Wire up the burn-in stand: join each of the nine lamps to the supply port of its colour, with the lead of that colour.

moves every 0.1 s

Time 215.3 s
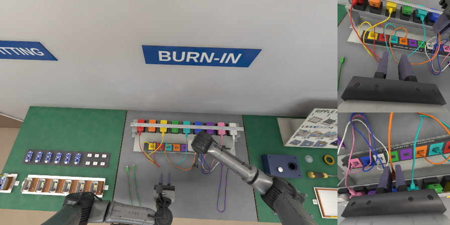C568 R534701276500600500400500505011e599648227 L495699244505544590600499495026e414657215 E500569

hold
hold
hold
R485499501 L492500499497494493512
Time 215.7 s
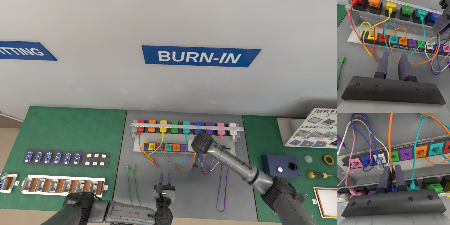C568 R534701276500600500400500505011e599648227 L495699244505544590600499495026e414657215 E500569

R468498501 L483501497493489485500
R452497502 L473501495490484479500
R447497503 L471501494489482476500
R447496503501500499500 L472501494488480474500
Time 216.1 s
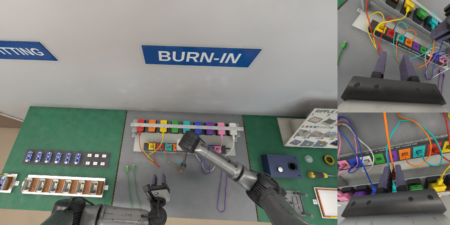C568 R518700277500600500400500505011e585653231 L486699242501554584595474516037e406654210 E500569

R446496502 L472501495488480474500
R445496503 L471501494488480475500
R444497503e452502515 L471501494488480475500e470484491
R445496503 L472501494488479475500
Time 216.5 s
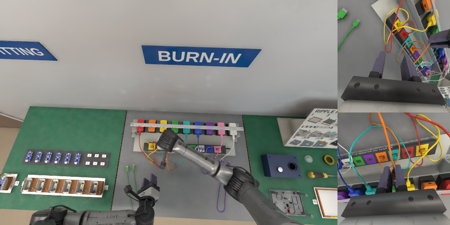C568 R495698278501600501400501505011e565655237 L474700239500568573571448548038e394649204 E500569

R448497503 L473501495489478477500
R454500506500500500500 L474501494489476479500
R464504510 L474501494489474481500
R479509517501500500500 L475500495489472483500
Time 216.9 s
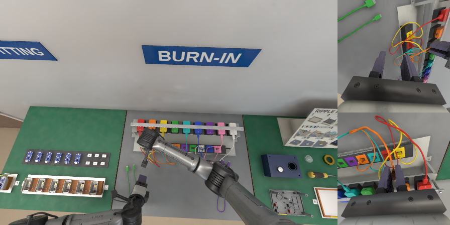C568 R476698280501600501400501505011e547653241 L463700237500579562533442574038e385642199 E500569

R492513521 L475500495489471483500
R500513521 L476501494488472483500
R501508518500500500500 L477501495489474485500
R500504510 L485500497493483490500
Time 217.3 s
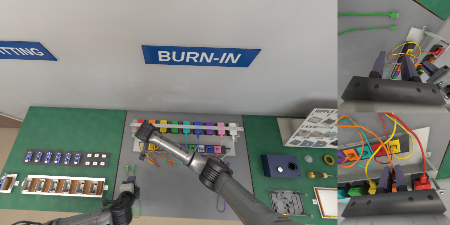C568 R474703288501600501400501505011e543651245 L453700235498588548487453587038e378636195 E500569

hold
hold
R501500500 L501500500
hold
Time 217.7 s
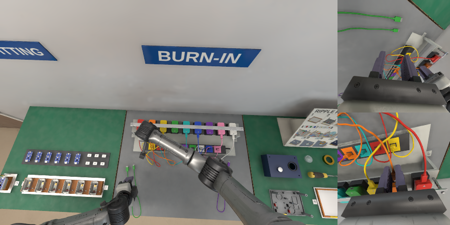C568 R474703289501600501400501505011e543651246 L452700235499589545480455587038e377635194 E500569

hold
R500500503
R500500505
R500500507
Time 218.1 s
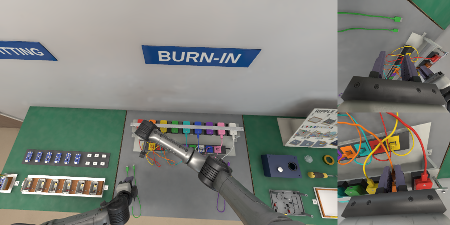C568 R474703291501600501400501505011e542650246 L452700235499589545481455587038e377635194 E500569

R500500506
R500500505
R500500506
R500500508
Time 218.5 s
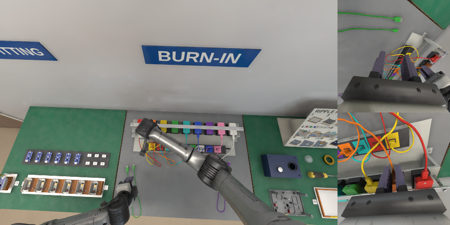C568 R474704293501600501400501505011e542649248 L452700235499589545481455587038e377635194 E500569

R500500510
R501500512500499500500
R501500513
R501500514
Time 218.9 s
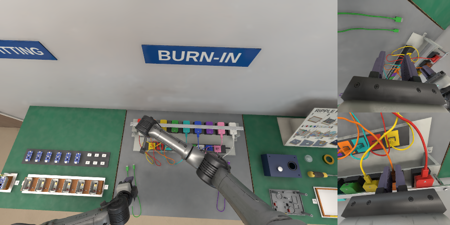C569 R474703294501600499400502504011e541648250 L452700234499589545481455587038e377635194 E500569

R501500512
R501500512502500500500
hold
R501500508
R501500504
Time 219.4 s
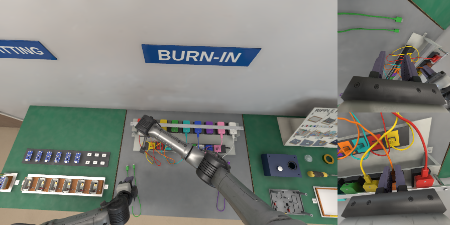C569 R474703294502600499400502504011e540648250 L452700234499589545481455587038e377635194 E500569

R500500502
R500500500
R500500499
hold
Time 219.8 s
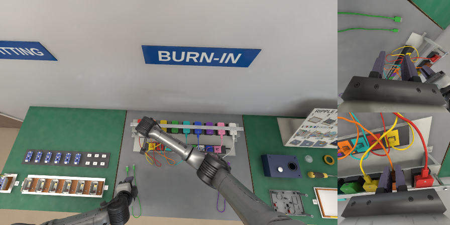C568 R474703294501600500400501504011e541649249 L452700235499589545481455587038e377635194 E500569

hold
R500500500500500500511
Re502498504
hold
hold
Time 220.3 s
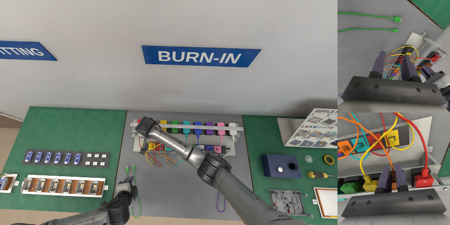C568 R474704294501600501400501504018e542648249 L452700235499589545481455587038e377635194 E500569

R500500500
hold
hold
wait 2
R500491497 L491500498496489494500e492493501
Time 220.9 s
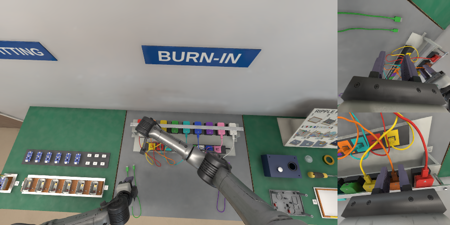C568 R474704294501600501400501504022e542648250 L452700235499589545481455587038e377635194 E500569

R500482492 L483500495491477488500
R501476481 L481500495489470487500
R505478470500501500500 L488501496489469489500
R518487465500504500500 L495501497489468491500
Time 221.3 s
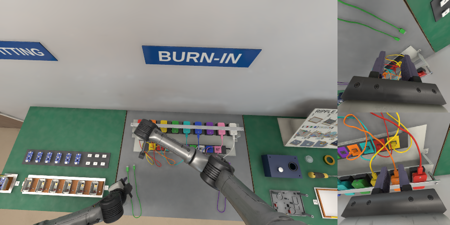C568 R475695287501600501400501505022e545651246 L445700233499595532443473578038e373631192 E500569

R529497467499507500500 L499501497489468493500
R538505470499509500500 L500501497489468495500
R542508471500509500500 L501501498489468495500
R544509471500509500500 L500500498489468495500
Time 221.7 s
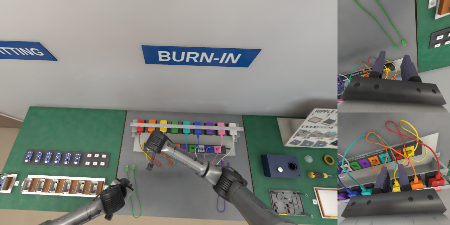C568 R489695274501600500401501516022e559656234 L445701232497599516412489547038e377634188 E500569

R544509472500510500500e543505469 L500500498490468495500e509506493
R543510472500510500500 L500500498491472496500
R542509473500509500500 L500500498492477496500
R538508475499508501500 L500500499495486498500
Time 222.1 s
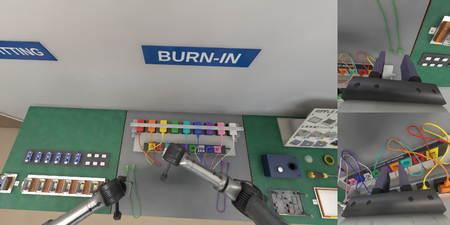C568 R506699263501600501404500529022e576657221 L445701231500600502400499509038e380636185 E500569

R531507480499507501500
R519504489500504500500
R506501496
L499500500500500500500
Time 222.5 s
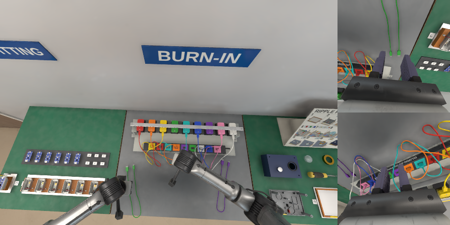C568 R515701257500600500406500535022e584656214 L445701231500600500400500505038e380636185 E500569

hold
B500499500
B500493500
B500483500
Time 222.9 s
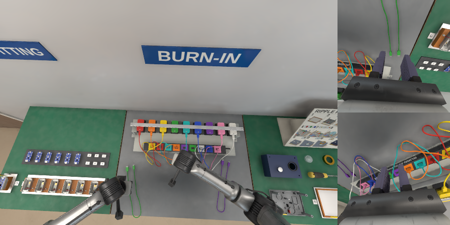C568 R514701257500600500406500535022e584656214 L445701231500600500400500504038e381636185 E500569

B499470500
B498458500
B497448500
B497441500
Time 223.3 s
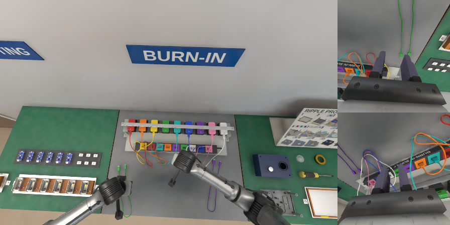C568 R515701257500600500406500535022e584656214 L445701231500600500400500504038e380636185 E500569

B497435499
B497432499
B497430500
B498432500
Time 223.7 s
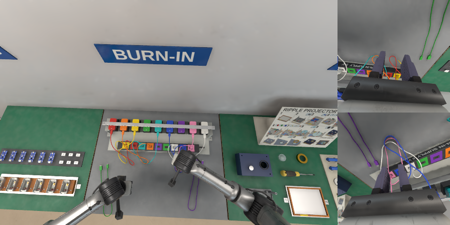C568 R515701257500600500406500535022e584656214 L445701231500600500400500504038e380636185 E500569

B498438500
B497445500
B497453500
B499464500
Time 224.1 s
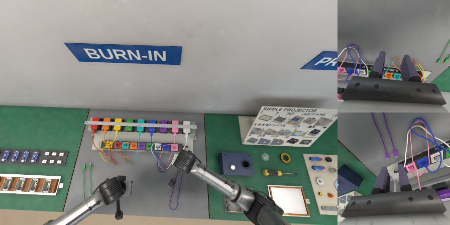C568 R515701257500600500406500535022e584656214 L445701231500600500400500504038e380636185 E500569

B500476500
B499489500
hold
hold
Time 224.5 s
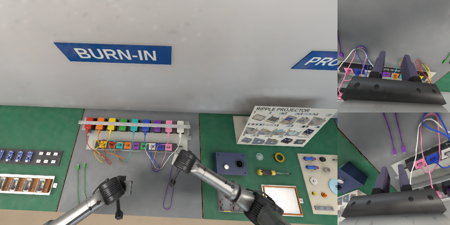C568 R515701257500600500406500535022e584656214 L445701231500600500400500504038e380636185 E500569

hold
hold
hold
hold
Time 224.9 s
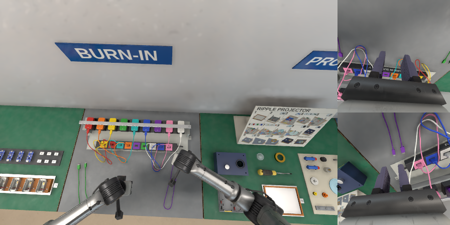C568 R515701257500600500406500535022e584656214 L445701231500600500400500504038e380636185 E500569

L500500501
hold
hold
hold
R501514500500500500512
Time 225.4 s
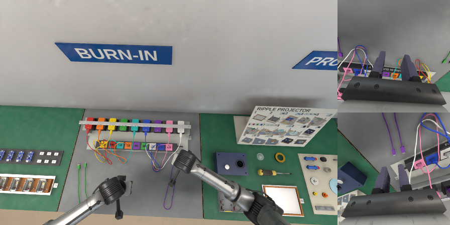C568 R515701257500600500406500535022e584656214 L445701231500600500400500504038e380636185 E500569

R501528499
R501537498
R501538498
R501536500
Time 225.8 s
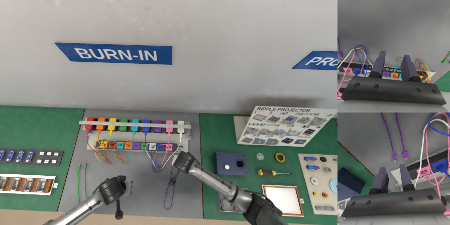C568 R515714257500600500406500535033e583657212 L445701231500600500400500504038e381636185 E500569

R500533500
R499528500
R500524500
R500514500e498500503
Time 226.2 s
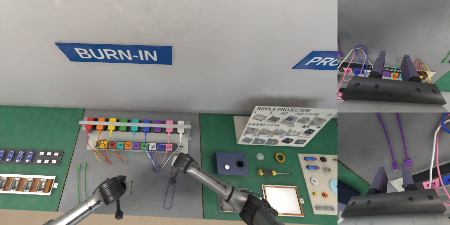C568 R515726257500600500406500535034e580658212 L445701231500600500400500504038e381636185 E500569

hold
hold
hold
R501507500499500500488
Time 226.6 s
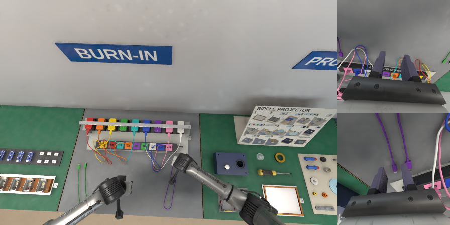C568 R515727257500600500406500535034e580658212 L445701231500600500400500504038e381636185 E500569

R501513501
R500516502
R500515501500499500500
R500513500
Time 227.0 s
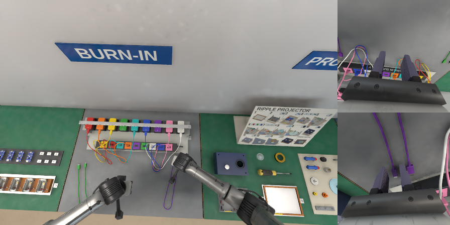C568 R515733257500600499406500534023e578658213 L445701231500600500400500504038e381636185 E500569

R500510500
hold
hold
hold
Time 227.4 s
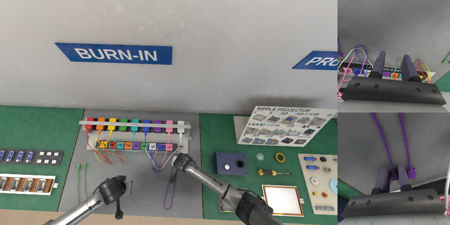C568 R515736257500600499406500534022e577658214 L445701231500600500400500504038e381636185 E500569

R501500500500500500478
hold
hold
hold
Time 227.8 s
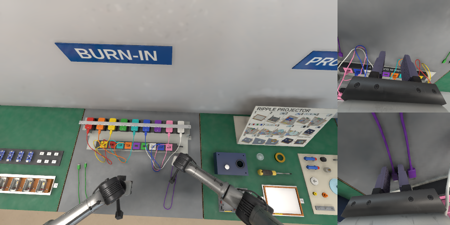C568 R516736257500600499406500534016e577658214 L445701231500600500400500504038e381636185 E500569

hold
hold
hold
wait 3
R499491497 L516502507501502500500
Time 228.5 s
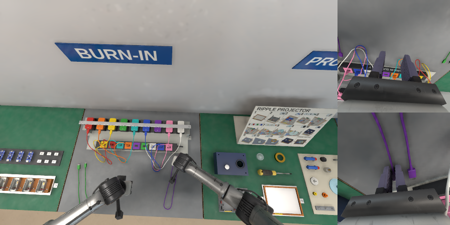C568 R516736257500600499406500534011e577658214 L445701231500600500400500505038e381636185 E500569

R498480494 L533505515501503500500
R500467493 L549507523501504499500
R502459495e515497497 L554507525502505499500
R508456499499498500500 L556507527502506500500
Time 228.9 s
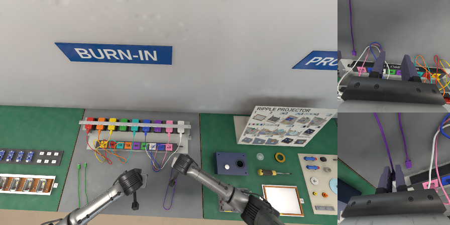C568 R515721255500600500406500534011e581657211 L465703240501600502401500511038e396648191 E500569

R519458503499495500500 L557508527502506500500
R535467509500491500500 L557508527502505500500
R546475512500489500500 L556507526502505499500
R552480515500487500500 L556507526502505499500e549512531
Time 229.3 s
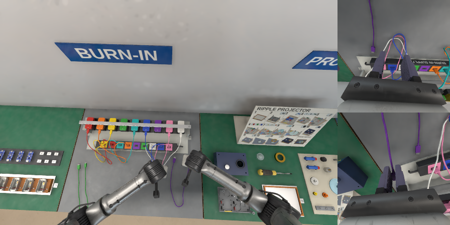C568 R530709258500600499402500522011e595652213 L488707251501600505402500519038e417658202 E500569

R552481515500487500500 L555509526502505499500e547508531
R547483514500488500500 L547513522502505500500
R538486510500490500500 L536519516501504500500
R522492506 L519528508
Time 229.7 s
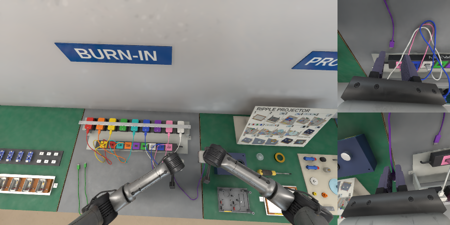C568 R548702263500600499400500506011e612643216 L506713259501600506403500525038e435660213 E500569

L507535504
L499535500
L499529499
L500517500
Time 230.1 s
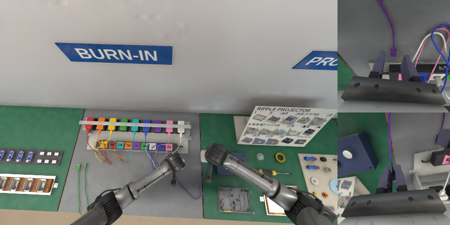C568 R548702263500600499400500505011e613641216 L507727260501600506403500525038e439660214 E500569

hold
L499500500
hold
hold
hold
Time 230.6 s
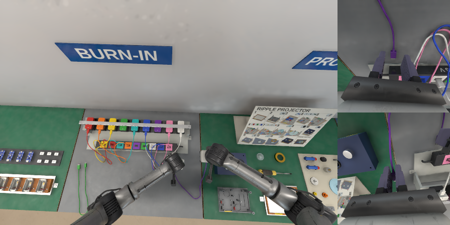C568 R548702263500600499400500506011e613641216 L507727260502600506403500525038e439660214 E500569

L500503501500495500488
L501507501500489499500
L501511501501489499500
L501513500501492500500
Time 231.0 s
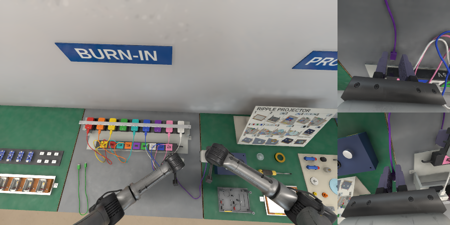C568 R548702263500600499400500506011e613641216 L507730260502600507401501514026e441660212 E500569

L500513501
L500512501500498500500
L500510501
L500508500
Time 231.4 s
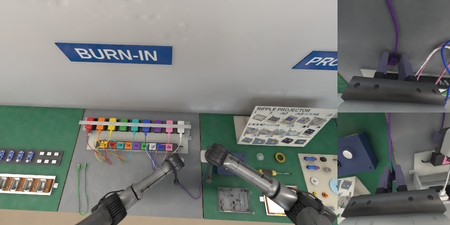C568 R548702263500600499400500506011e613641216 L507735260501600507400500510026e444660213 E500569

hold
hold
hold
L500500500500500500474
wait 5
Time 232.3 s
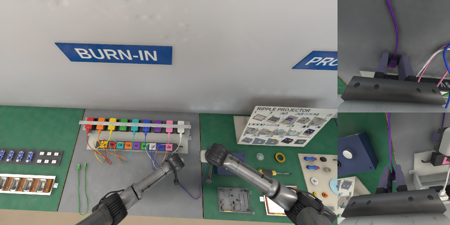C568 R548702263500600499400500506011e613641216 L507736260501600507400500510026e444660213 E500569

hold
hold
hold
hold
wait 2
